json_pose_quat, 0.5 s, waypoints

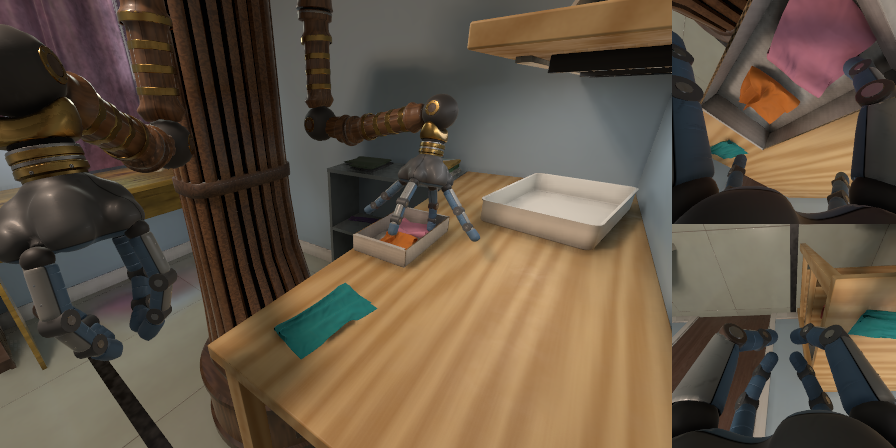R 450 -499 933, 26 0 -96, 67 71 19, 32, tips 0 -26 179, 26 0 179, 0 26 179, -26 0 179. L 494 115 855, 0 -32 -95, -2 95 -32, 195, tips 0 111 179, 144 0 160, 0 -110 179, -144 0 160. Base. Camera 825 -540 1178, -62 68 -40, 75 66 -4
{"right": {"position": [0.450, -0.499, 0.933], "rotation": [0.124, 0.374, 0.918, 0.051], "gripper": 0.032, "thumb": [0.000, -0.026, 0.179], "index": [0.026, 0.000, 0.179], "middle": [0.000, 0.026, 0.179], "ring": [-0.026, 0.000, 0.179]}, "left": {"position": [0.494, 0.115, 0.855], "rotation": [0.001, 0.010, -0.987, 0.162], "gripper": 0.195, "thumb": [0.000, 0.111, 0.179], "index": [0.144, 0.000, 0.160], "middle": [0.000, -0.110, 0.179], "ring": [-0.144, 0.000, 0.160]}, "base": [0.000, 0.000, 0.000]}

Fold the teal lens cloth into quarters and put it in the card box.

{"right": {"rotation": [0.125, 0.375, 0.917, 0.051]}, "left": {"position": [0.495, 0.119, 0.852], "rotation": [0.001, 0.008, -0.985, 0.172], "thumb": [0.000, 0.110, 0.179], "index": [0.146, 0.000, 0.157], "middle": [0.000, -0.109, 0.179], "ring": [-0.147, 0.000, 0.156]}}
